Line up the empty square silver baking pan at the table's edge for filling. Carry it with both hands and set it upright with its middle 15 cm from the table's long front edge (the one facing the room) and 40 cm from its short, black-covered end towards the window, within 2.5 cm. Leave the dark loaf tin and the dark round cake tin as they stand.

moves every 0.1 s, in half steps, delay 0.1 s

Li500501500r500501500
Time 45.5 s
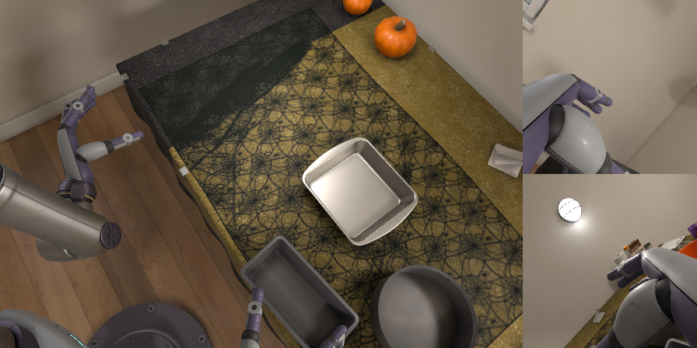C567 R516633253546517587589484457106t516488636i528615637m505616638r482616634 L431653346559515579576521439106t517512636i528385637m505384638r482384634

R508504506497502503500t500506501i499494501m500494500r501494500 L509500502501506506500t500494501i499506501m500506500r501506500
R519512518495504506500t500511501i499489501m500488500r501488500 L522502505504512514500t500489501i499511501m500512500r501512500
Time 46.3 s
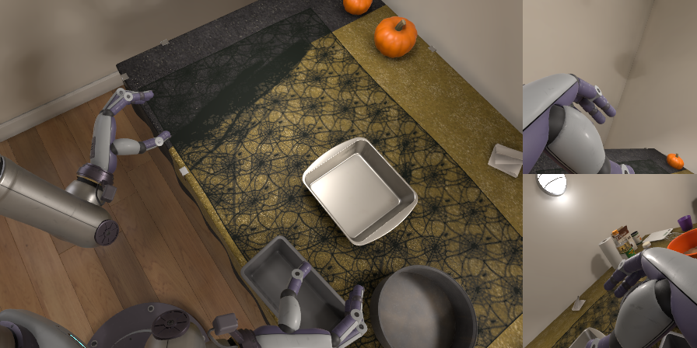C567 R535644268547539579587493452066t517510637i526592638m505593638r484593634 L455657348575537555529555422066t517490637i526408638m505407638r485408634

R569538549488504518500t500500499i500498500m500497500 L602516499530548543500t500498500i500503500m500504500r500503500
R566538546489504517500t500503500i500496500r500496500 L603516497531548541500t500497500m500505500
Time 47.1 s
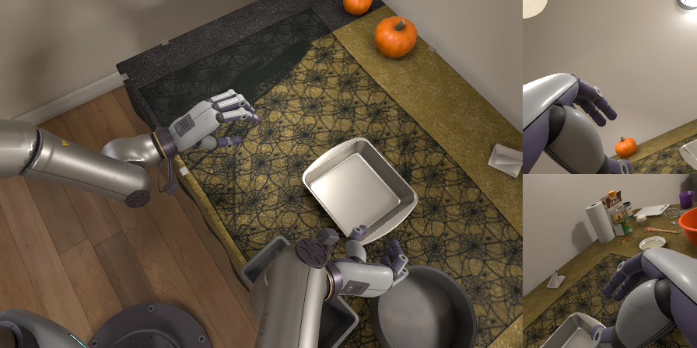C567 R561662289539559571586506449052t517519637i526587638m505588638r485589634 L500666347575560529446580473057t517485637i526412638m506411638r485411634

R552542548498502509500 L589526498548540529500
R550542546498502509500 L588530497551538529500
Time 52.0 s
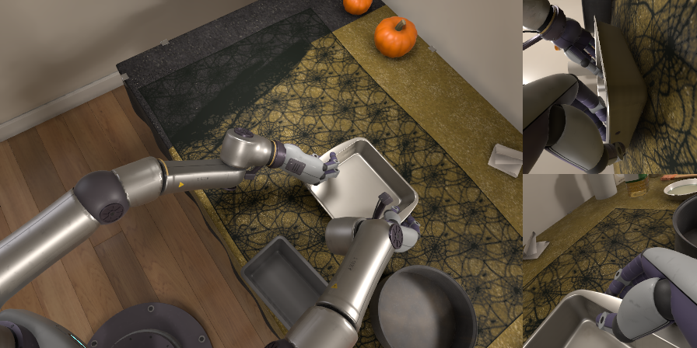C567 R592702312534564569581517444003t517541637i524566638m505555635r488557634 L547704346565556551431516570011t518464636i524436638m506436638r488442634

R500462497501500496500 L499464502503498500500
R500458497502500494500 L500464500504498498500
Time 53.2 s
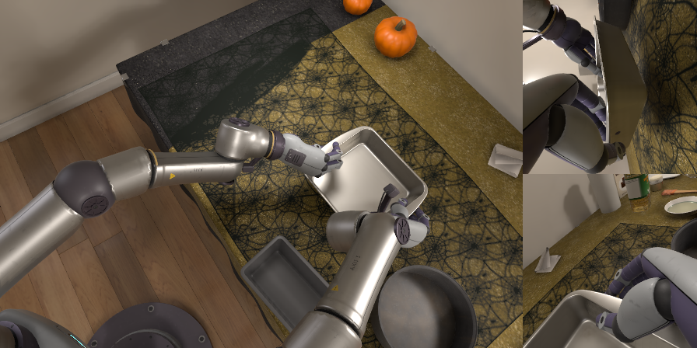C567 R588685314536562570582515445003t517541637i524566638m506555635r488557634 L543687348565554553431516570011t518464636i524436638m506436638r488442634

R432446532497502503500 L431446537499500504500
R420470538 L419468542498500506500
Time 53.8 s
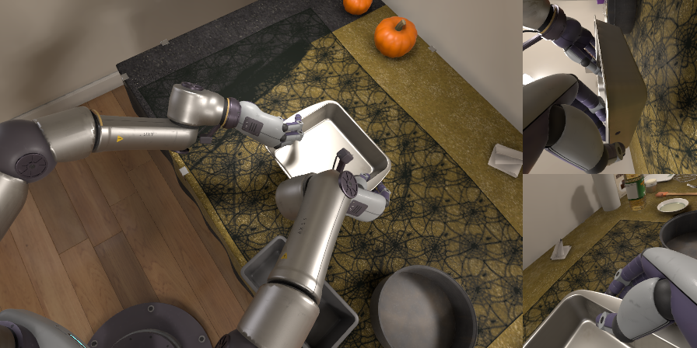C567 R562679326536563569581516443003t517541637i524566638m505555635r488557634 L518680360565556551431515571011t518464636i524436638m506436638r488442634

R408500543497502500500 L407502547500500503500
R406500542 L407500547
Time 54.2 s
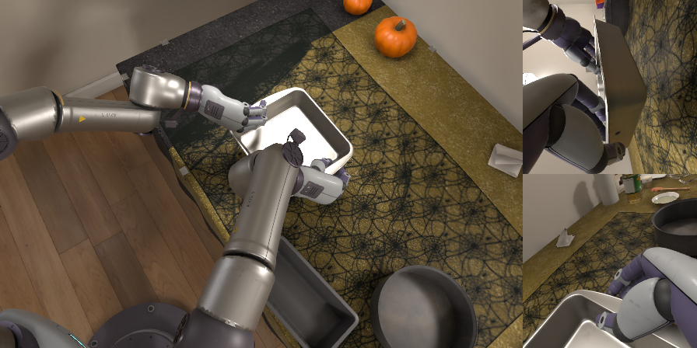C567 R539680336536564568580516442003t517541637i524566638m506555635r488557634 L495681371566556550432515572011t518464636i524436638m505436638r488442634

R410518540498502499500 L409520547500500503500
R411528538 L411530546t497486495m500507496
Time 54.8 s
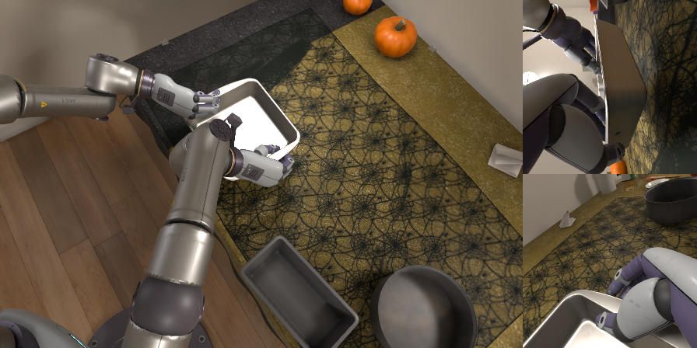C567 R513691347536564567580516442003t517541637i524566638m506555635r488557634 L470692382566556549433516573011t517464636i523437638m505437637r488442634

R454544522 L452548527502500504500
R463542516498500499500 L458544523
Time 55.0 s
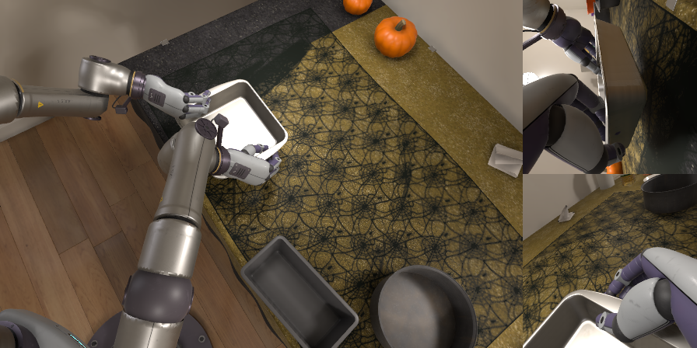C567 R508696349537564568579517441003t517541637i524565638m505555635r488557634 L465697385567556549433515573011t517464636i524437638m506437637r488442634

R473536511 L470538517
R481532508 L479532513
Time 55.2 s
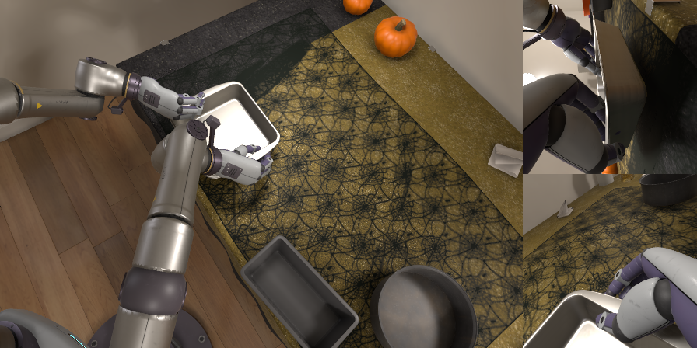C567 R504700351537564567579516441003t517541637i524565638m505555635r488557634 L462701386567557549434515573011t517464636i523437638m505437637r488442634

R492526504 L485526509
R499518502 L493520505
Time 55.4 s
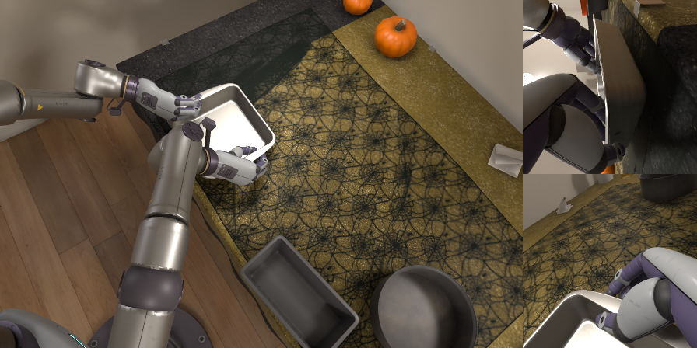C567 R503703352537564567579516441003t517541637i524565638m506555635r488557634 L460704387566557549434515573011t517464636i524437638m505437637r488442634

R501508498 L497510503
Rt499517494
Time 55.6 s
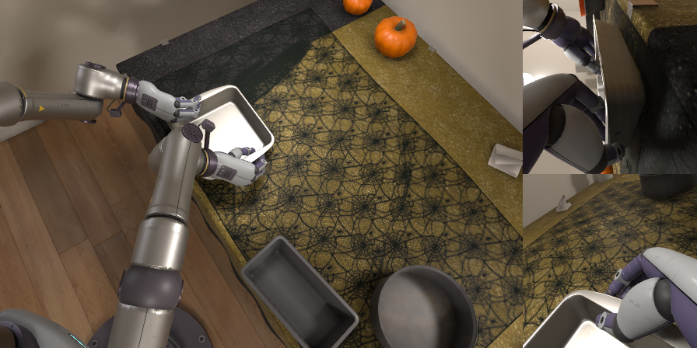C567 R503704352537564567579516441003t517541637i524565638m506555635r488557634 L460706387566557549434515573011t517464636i523437638m506437637r488442634

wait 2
Rt499509497i500494498 Lt498493499i500507498m500504499
Rt501500500i500499500 Lt499500500i500501500m500499500
Rt500499500i500501500m500501500r500501500 Lt500501500i500499500r500499500
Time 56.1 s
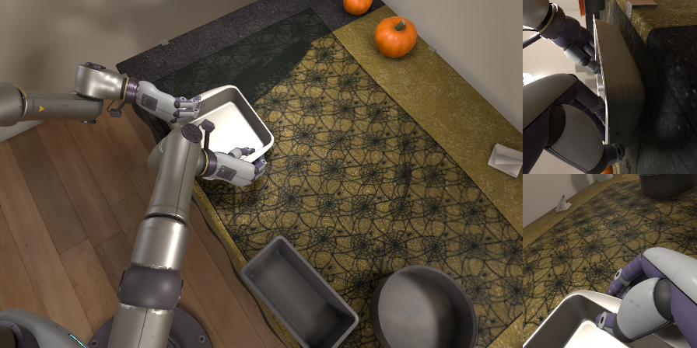C567 R503704352537564567579516441004t517539637i524566638m505555635r488557634 L460706387566557549433515573013t517465637i524436638m505436638r488442634

Rt500499500i500502500m500502500r500502500 Lt500501499i500499499m500499499r500498500
R503500500t500499499i500503499m500503500r500503500 Lt500501499i500498499m500498499r500497500
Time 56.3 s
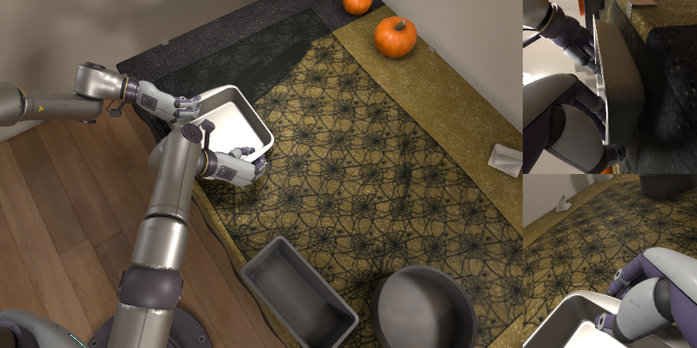C567 R503704351537564567579516441007t518538637i524567638m506555635r488558634 L460706387566557549433515573015t517466636i524434639m506435637r488442634

Rt500499499i500503500m500504500r500504500 Lt500502500i500498500m500498500r500496500
Rt499493499i501508500m500513501r499511500 Lt500509500i501489500m500490500r499489500
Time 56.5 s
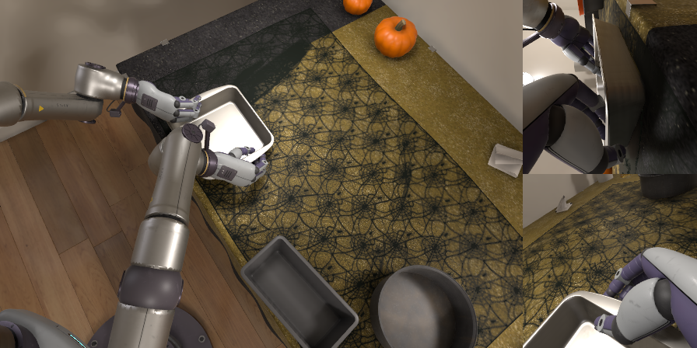C567 R503704351537564567579516441010t517537637i524568638m505557635r487560634 L460706387566557549433514573017t517467636i524433638m505433637r487440634

Rt499486499i501512500m500513501r499514500 Lt499514501i502483500m500485501r498478500
Rt499483500i501516500m500516502r499516500 Lt499511501i501487500
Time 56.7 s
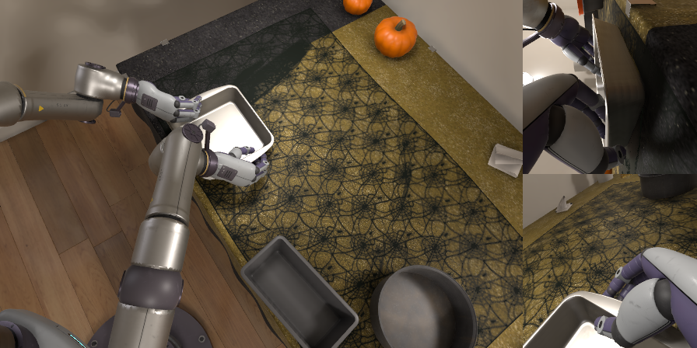C567 R503704351537564567579516441024t517530636i525575638m506567636r487569634 L460706387566557550433514573033t517474636i525423638m506425637r486429634

Rt500484500i501515500m500516501r498518500 Lt499505501
Ri501509500m500516501r499514500 Lt500501500
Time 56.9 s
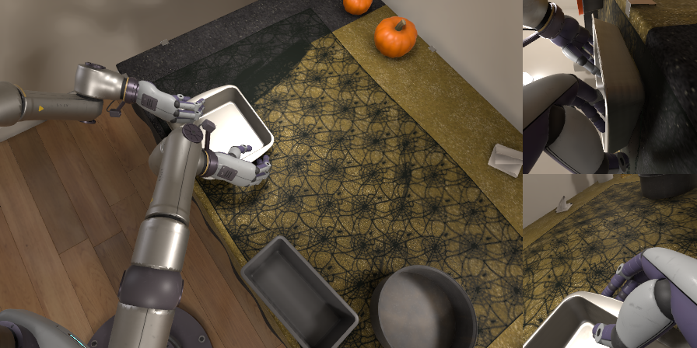C567 R503704351537564567579516441040t516522636i525583638m506574637r486576634 L460706387566557550433514573044t516479637i525418638m506419638r486419634

Rt500496500i500502500r499511500 Li500501500m500499500
Rr499508500
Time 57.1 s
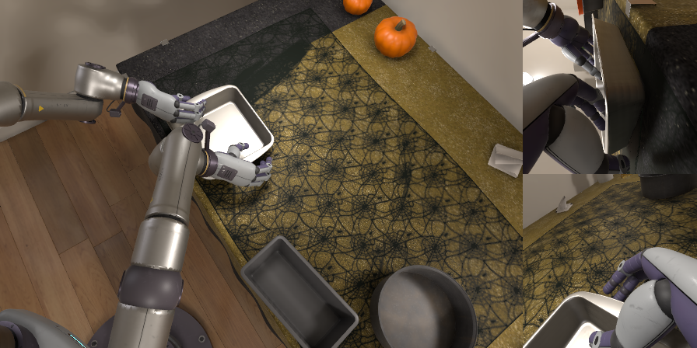C567 R503704352537564567579516441055t516516636i526589638m506584637r485584634 L460706387566557550433514573045t516479637i525417638m506418638r485417634

Rr499507500
R500496500r499507500 L502492501
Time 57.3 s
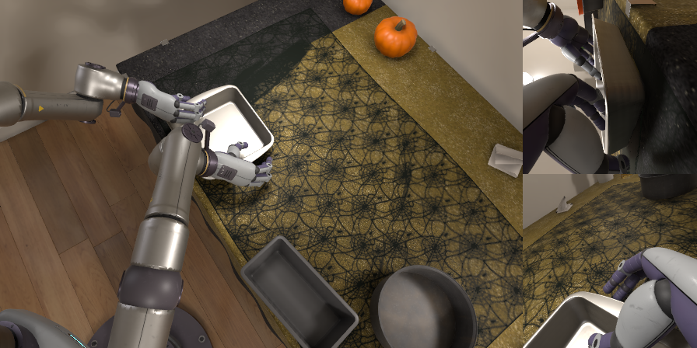C567 R503704352537564567579516441056t516515636i526588638m506587637r485587633 L460706387566557550433514573045t516479637i525418638m506418638r485417634

R503480500501500498500 L502476501500500497500
R502462501504500495500r500502500 L502458501501500496500
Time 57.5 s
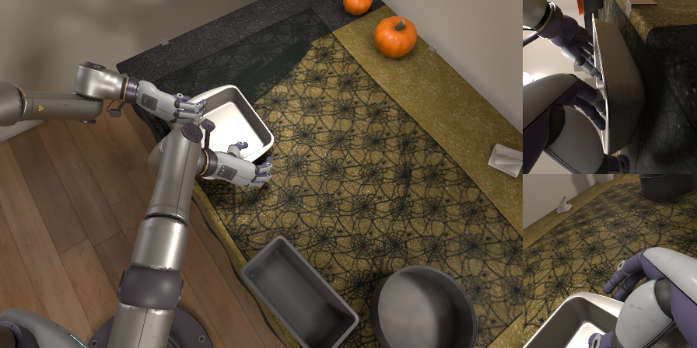C567 R503702351538564567579515441056t516515636i526588638m506587637r485592633 L460703388566556550433515573045t516479637i525418638m506418638r485417634

R500448500504500495500r500497500 L500446500504500495500
R494440492504500495500t500498500i500502500m500503500r500498500 L493440496505500494500t500506500i501494500m500495500r500495500
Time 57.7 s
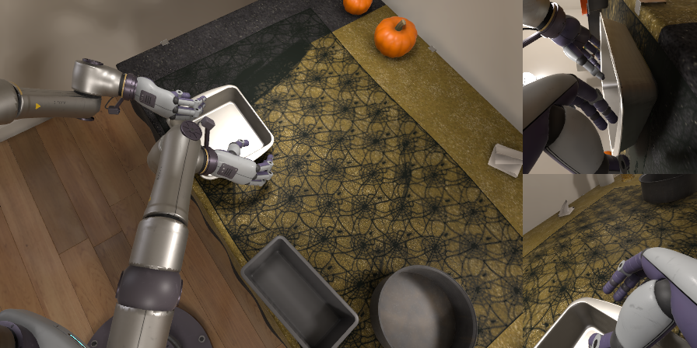C567 R503696352539562568580515441056t516515636i526588638m506587637r485592633 L460697388567555550433515573045t516479637i525418638m506418638r485417634

R485432480504500493500 L477434494504500493500t500508500i501492500m500493500r499493500
R475436461504500493500 L451436493504500493500
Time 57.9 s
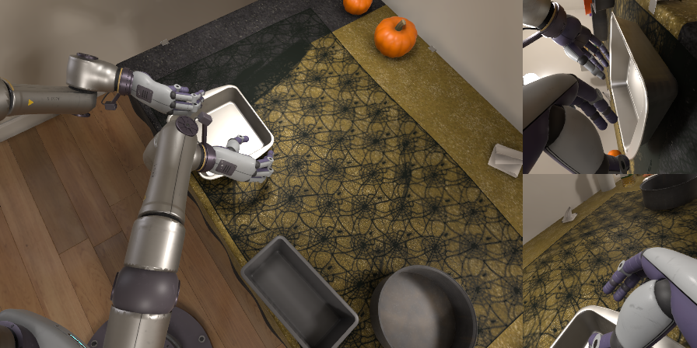C567 R502691350540560569580514442058t516515636i526589638m505589637r485590633 L459692387568553551433515573050t516482637i526415638m506415638r485414634

R461444440505502494500 L427444492505500494500m500497500
R457456433504502493500 L422458491505502494500
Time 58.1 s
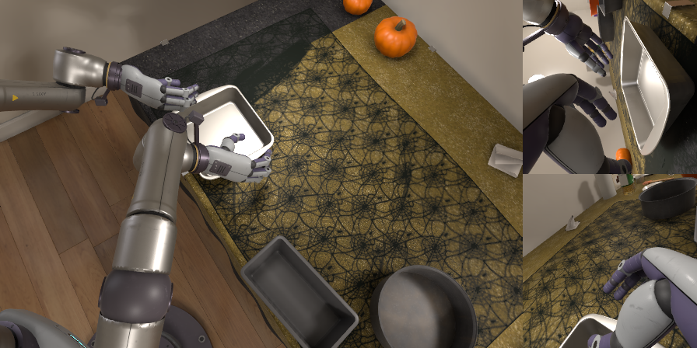C567 R499684345541558570580513442059t516514636i526590638m505590637r485590633 L452685386569550552434516573059t516486637i526411638m505411638r485411634

R462472443504500493500 L434474492504502493500
R476486463 L457488496502500494500
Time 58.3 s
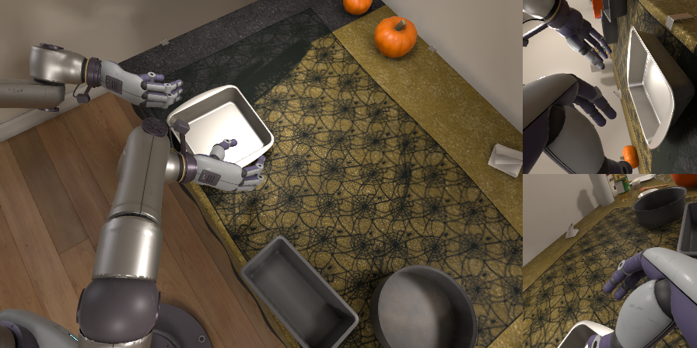C567 R495679338543555571581512442060t516514636i526590638m506590637r485590633 L444680385571547553434516574060t516487637i526411638m506411638r485410634

R487494481500502497500 L478494498
R495498493500502497500 L493498499501500498500
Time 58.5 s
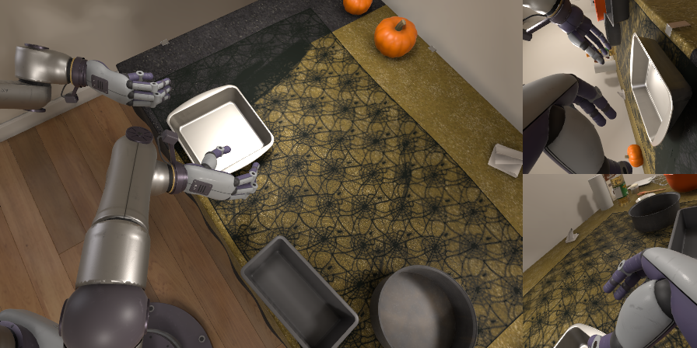C567 R493678334544554572581511442060t516514636i526590638m506590637r485590633 L440679385571545553434516574060t516487637i526411638m506411638r485410634

L497500500
R500500500500500500500
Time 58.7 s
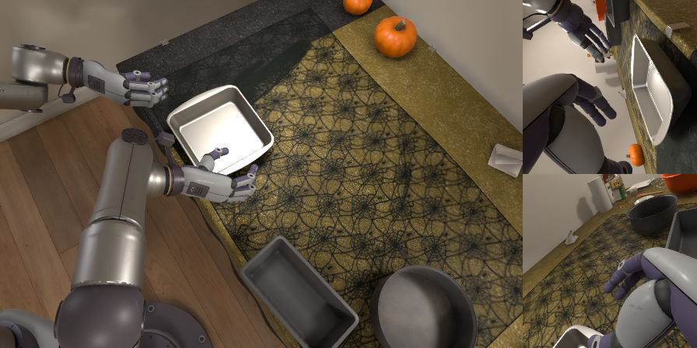C567 R492678334545554572581511442060t516514636i526590638m506590637r485590633 L439679385572544554435516574060t516487637i526411638m506411638r485410634

hold
hold
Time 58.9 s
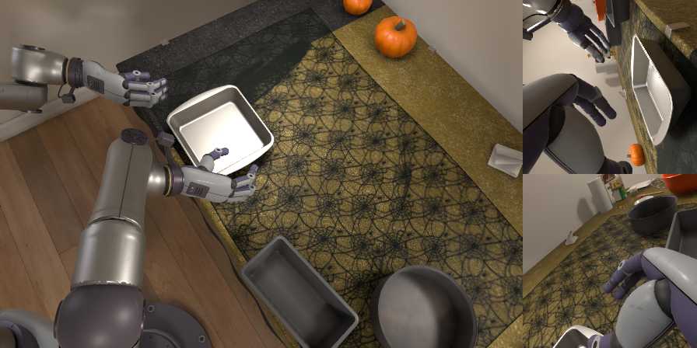C567 R492678334545554572581511442060t516514636i526590638m506590637r485590633 L439679385572544554435516574060t516487637i526411638m506411638r485410634

hold
hold
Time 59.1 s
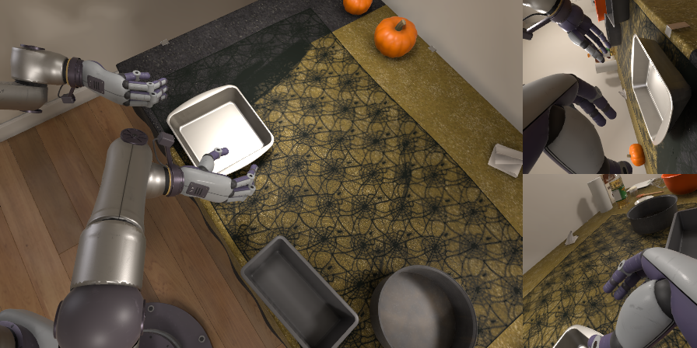C567 R492678334545554572581511442060t516514636i526590638m506590637r485590633 L439679385572544554435516574060t516487637i526411638m505411638r485410634

hold
hold
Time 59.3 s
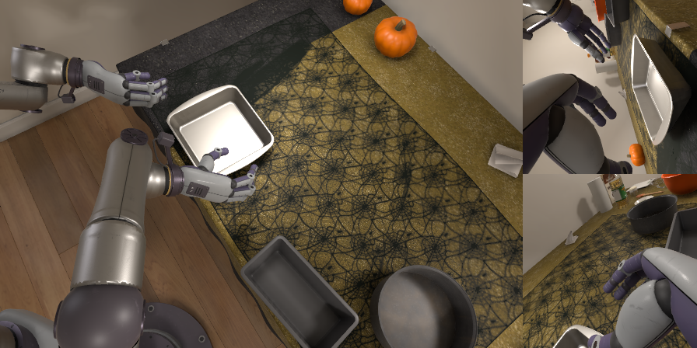C567 R492678334545554572581511442060t516514636i526590638m505590637r485590633 L440679385572544554435516574060t516487637i526411638m506411638r485410634

hold
hold
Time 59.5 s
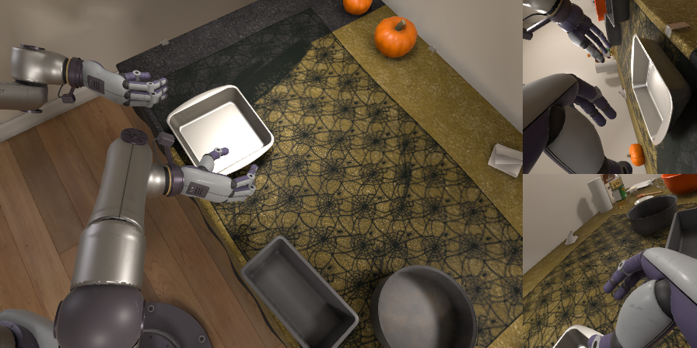C567 R492678334545554572581511442060t516514636i526590638m506590637r485590633 L440679385572545554435516574060t516487637i526411638m506411638r485410634

done
